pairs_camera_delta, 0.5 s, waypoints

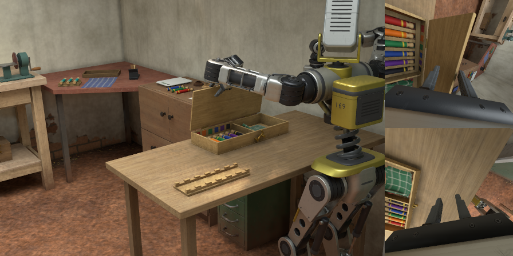R 568 -167 2268, 4 95 32, 94 8 -34, 31. L 105 -180 2318, -39 50 78, -44 -84 32, 45. Base. Camera 833, -4 -95 -32

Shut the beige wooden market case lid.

R: position x=+0 y=+0 z=+0 | L: position x=+56 y=+78 z=-52 rotation rx=+0.0 ry=-0.1 rz=+0.0 | base forward=+0 left=+0 turn_left=+0.0
